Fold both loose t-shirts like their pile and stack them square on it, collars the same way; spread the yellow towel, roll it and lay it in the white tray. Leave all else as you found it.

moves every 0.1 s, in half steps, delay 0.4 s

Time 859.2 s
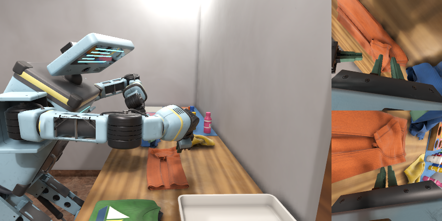C513 R518606491490582556479443580010e473553403 L486601509542586471460547579024e451538600

R475476441476474482505 L520468489518510515505
R474478443476474482500 L520468489516510515500
R476478444476474482503 L520468489516510515503
R476478446476474482500 L520470491516508513500
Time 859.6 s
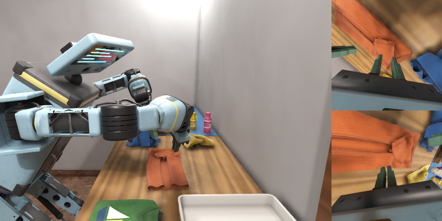C513 R513600479493591540457461581008e471544397 L491594506531593479462532587026e454530593

R476476444476474482503 L520468489518508513500
R476476444477474480500e474462470 L520468489518510515500
R476476444477474480503e472462469 L520470489516510515500
R474478443476474482500e472470469 L513482494509506507500
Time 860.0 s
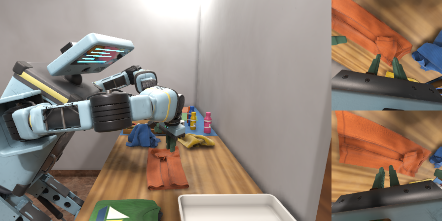C513 R508595467500597523437482576014e467536390 L495587504519598489466517593034e458525584

R478478448478476485500e474478470 L504494499502502502503
R484486469487486490500e483486481 L500500502500500500500
hold
hold
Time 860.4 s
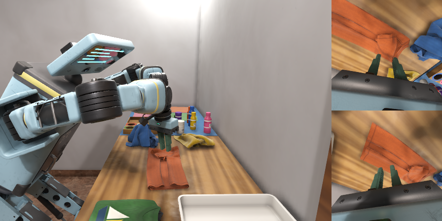C513 R503590455512599507422505563020e462529383 L499580501509600500472502596034e461522573

hold
hold
R500500500
hold
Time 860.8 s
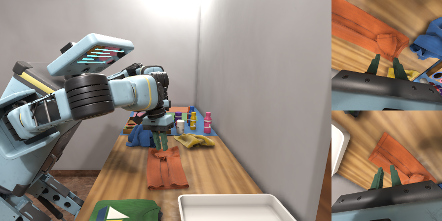C513 R500588449518598501418514555020e458526379 L499580502509600500472502596037e461522572

hold
B501498500
B503493500
B505486500
B508479500
B510473500
B512469500
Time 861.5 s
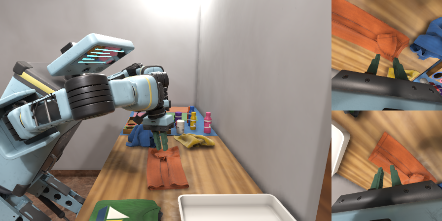C513 R500588449518598501418514555020e458526378 L499580502509600500472502596037e462522572

B513467499
B513467499
B512469500
B510473500
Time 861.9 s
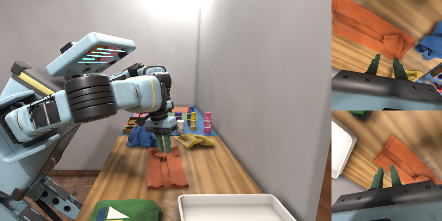C513 R504588441518598501418514555020e462526370 L503580493509600500472502596037e465522563

B508478500
B506485500
B503492500
hold
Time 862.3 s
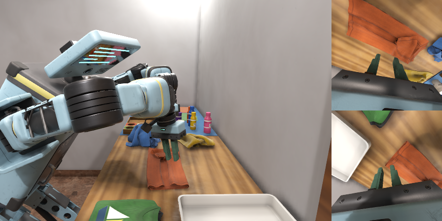C513 R510588426518598501418514555020e468526356 L509580479509600500472502596037e471522549

hold
hold
hold
hold
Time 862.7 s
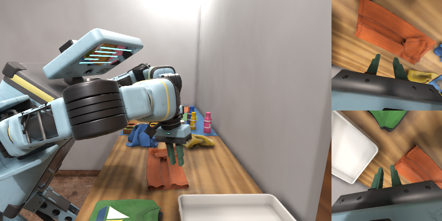C513 R513588419517598501418514556020e470526349 L512580471509600501472502596037e474522542

R490500502496486497500 L505502493500502502500
R477500505492472497504 L508504485500504502500
R473500504492468497500 L511506481500506502500
R475502504492468497500 L511506481502506502500
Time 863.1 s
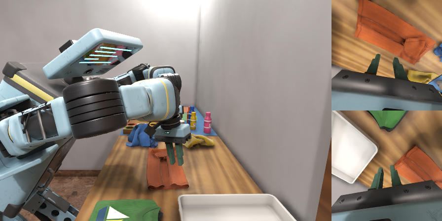C513 R513588419518598501418514555020e470526349 L511580472509600500472502596037e474522542

R475502504490468497500 L511508483501506504500
R477502505490468497503 L511508481499506504500
R477502507492468497500 L511508483500506502500
R477502507492468497500e496492499 L509508481500506502500
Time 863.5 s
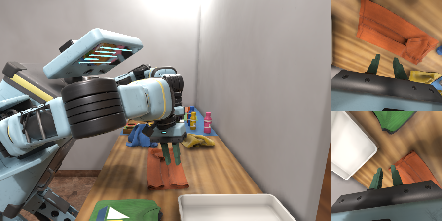C513 R509588420519598500411518541024e470525348 L513581469507600500475502597037e475523539

R479502505492468497500 L509510481500506502500
R481504507490468497504 L507510483500506502500
R481504507490468497500 L507510483502506502500
R481504507492468497500 L507510483501506504500
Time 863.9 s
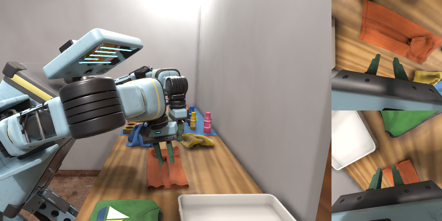C513 R504588421522597499404522517027e470525348 L515583466505600500479501598037e477525535

R483504505492468497500 L505510481499506504500
R485504508492468497503 L505510481500504502500
R487504508492468497500e501494504 L505510483500504502500e501504478
R487506508492468497500e499492504 L503512482500506502500e503502480
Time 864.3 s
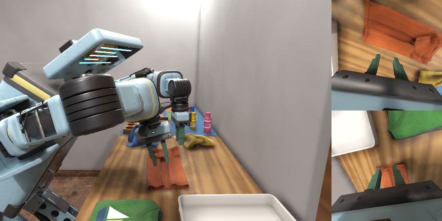C513 R499589423526597498404525492031e469524349 L517585462503600500483500599037e479527530

R489504508490468497500 L501512480500504502500
R489504508490468497500 L501514480500504502500
R493506509490468497500 L501514480500502502500
R493508509490468498503 L499514478499502504500
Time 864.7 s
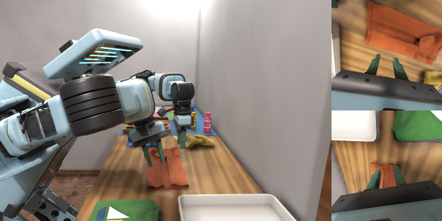C513 R496589424528596500409527467034e469524349 L518587458500600500487500599037e480529525

R493508509488468498500 L500512476
R492510511488468498500 L500514476500504502500
R492514513488468498500 L502516476500504502500
R492514513488468498500e507496517 L502518476500502502500
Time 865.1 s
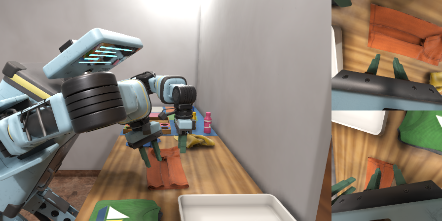C513 R493591426531595500421526444034e470523350 L518590453499600500490500600037e481531521

R494514513488468498500 L500516476500502502500
R494516513488468498500 L499518478500502502500
R494520513488466498500 L499518478500502502500
R494520513488466498500 L501520480500502502500e500508476
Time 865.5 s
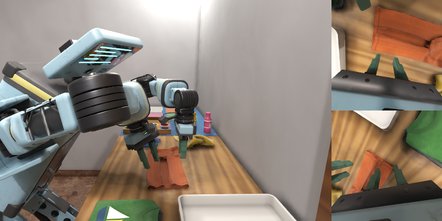C513 R491593428533595500438522425037e472524353 L518593448496600500492500600037e482534515

R496520514488468496500 L501520480500504502500
R496520512488470496500 L500520484500504502500
R497522510488468498500 L500522486499502504500
R498524510488468498500 L500522488499502504500
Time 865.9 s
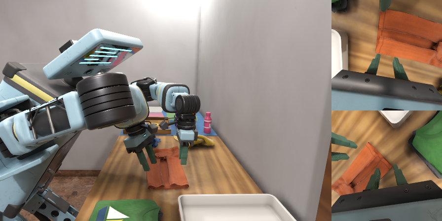C513 R490596431534594500458515410037e474524357 L518597443495600500494500600037e482537510

R499524508488468498500e507504517 L500522490
R499524506488470498500e506500513 L499522494500502502500
R499526504494480499500 L501526496
R502530502498494500500 L500528498
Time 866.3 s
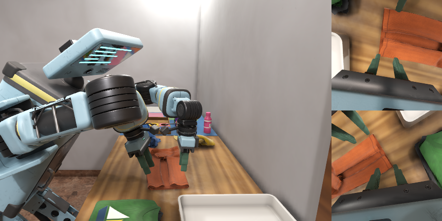C513 R489601434536593500482507402037e476525361 L518601439493600500496500600037e482540505

R504534501 L500530498
R506532503 L500530500
R502520502 L500520500
R500508500
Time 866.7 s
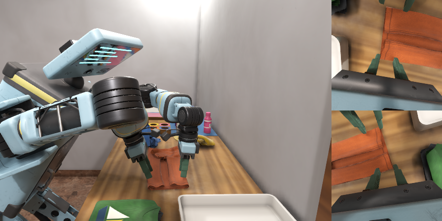C513 R489606435537593501502500400037e478526363 L518606438491600500497500600037e482544503

L500500500
hold
R502500500
R504506503 L500506502
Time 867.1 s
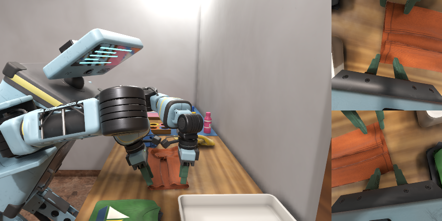C513 R490613436537593501502500400037e480531365 L518612437491600500497500600037e482547503

R503512505 L499514504
R503516505 L501518504e500502502
R506516503 L501518504
R506516503500500500497 L499516504500500500497
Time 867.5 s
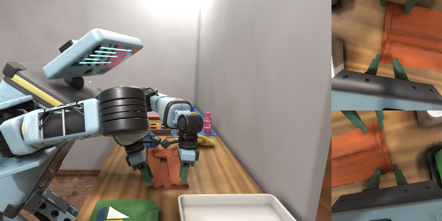C513 R490613436537593501502500400037e480531365 L518612437491600499497500600037e482547503

R504514503500500500496 L499518504500500500509
R502510502
R502506500500500500503
hold
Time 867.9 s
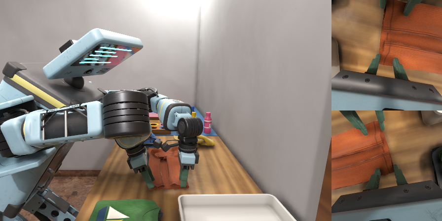C513 R491616436537593501502500400037e481533366 L518616438491600500497500600036e483548503

L500508502
hold
hold
R502506502500500502494 L499508504502500500494
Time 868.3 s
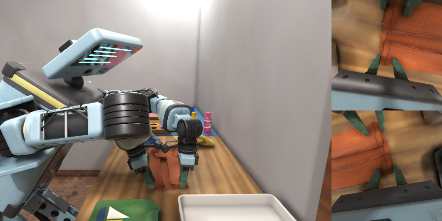C513 R491617437538593501502500400035e481534367 L518617438491600499497500600036e483549504

R502506502498500502490 L499508504500500500490
R500506502 L499508504
R500506502500500500493 L499508504500500502493
R500506502500500500500 L501508504
R500506502498500502496 L501508504500500500495
L499508506
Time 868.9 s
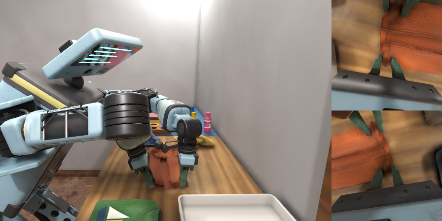C513 R491617437537593501502500400025e482534367 L518617439492600500497500600026e483549504

R500506502500500500495 L499508506500500500495
R501506504500500500500
R502506502500500502496 L501508504502500502496
R499506504 L501508506
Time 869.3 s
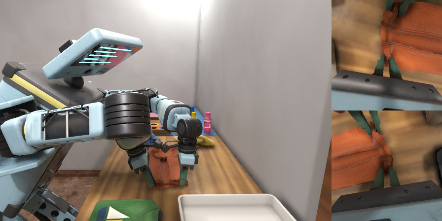C513 R491617438538593501502500400015e482534368 L518617440491600500497500600015e483549505

R499506504
L499508506500500500500
R501506504
L501508506
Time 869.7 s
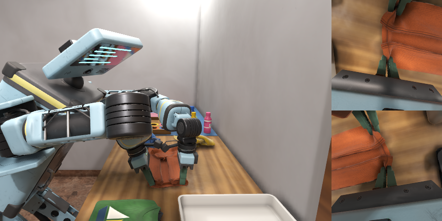C513 R491617439538593501503500400005e482534368 L518617440491600500497500600007e483549506

R500506502500500500500
hold
hold
R500506484 L500508486
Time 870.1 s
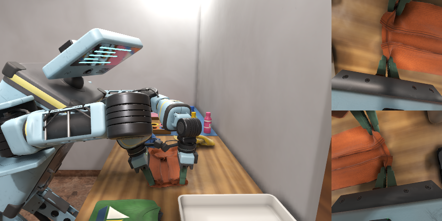C513 R491617439537593501502500400005e482534369 L518617441491600499497500600007e483549507

R499506467 L501506468
R498504459e486490461 L500504458
R498500461e485490465 L500502462
R499498469 L501498470
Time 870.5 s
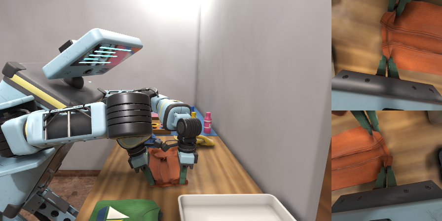C513 R491617440538593501502500400005e482534369 L518617441491600499498500600007e483549507

R500496476 L502494474
R500494484 L501492480
R500490490 L500488488
R499484496498500500500 L501482496
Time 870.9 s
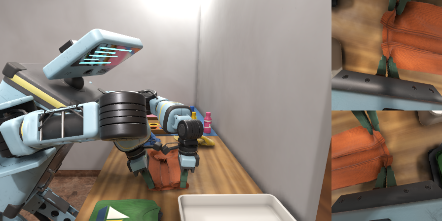C513 R491617433538593501503501400005e480533362 L518617434491600500497500600007e482550499

R500478500 L500478502498500500500e501482506
R499472506496500501500 L501472506496500499500e504478515
R501466508 L501466508496500499500e503476521
R500464510496500499500 L499464508496500499500
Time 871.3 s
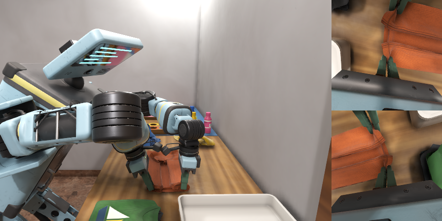C513 R491616429538593501503500400005e478532358 L519615430491600500497500600006e481550494

R498462510496500499500 L498462510
R498464512496500499500 L500464512496500501500
R500464514496500499500 L502464516
R499466520496500501500 L499466520496500501500
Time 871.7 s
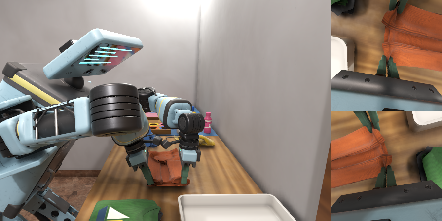C513 R491610430537593499503498400005e477528359 L519609431491600498497502600006e481546497

R498466524496500501500 L498466524494500499500
R500468526496500499500e499472534 L500468526
R500472528494500499500 L500472528496500501500
R500474528 L500474526494500501500e500482536
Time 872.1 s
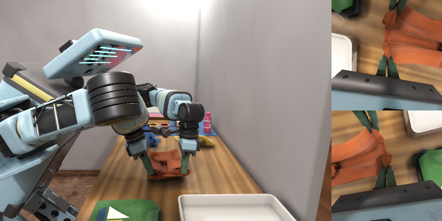C513 R491602432538593496503495400005e476523362 L519601434491599495497505600006e482542502

R500476528496500499500 L500476528
R497478530496500499500 L499478530496500499500
R497480532496500501500 L497480530496500499500
R499482532494500501500e509504536 L499482534496500501500
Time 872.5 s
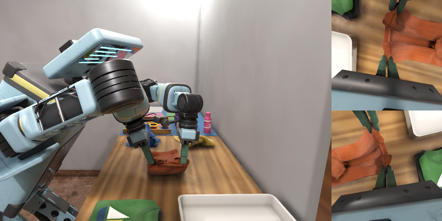C513 R490595438538592493503491400005e476517369 L518594439491599492497508600006e482538510

R499486530e513516532 L499486532496502501500
R501494520498500500500e511516520 L501492520
L501496506498500500500
hold
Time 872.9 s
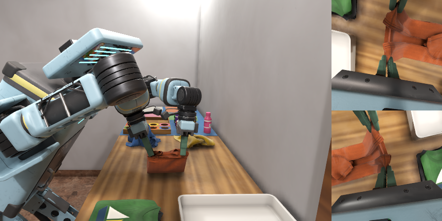C513 R490590444538592490502488401004e477514377 L518589446492599488497512599006e482535518

hold
hold
hold
hold
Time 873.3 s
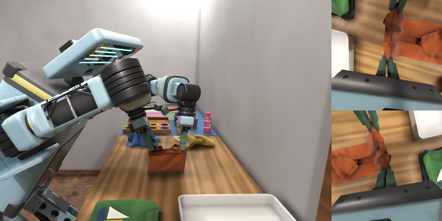C513 R490588449537592488503486401004e479517381 L518587450491599486498514599006e482535524

hold
B500502500
B500507500
B499514500
B499521501
B499527501
L500500502 B499531501
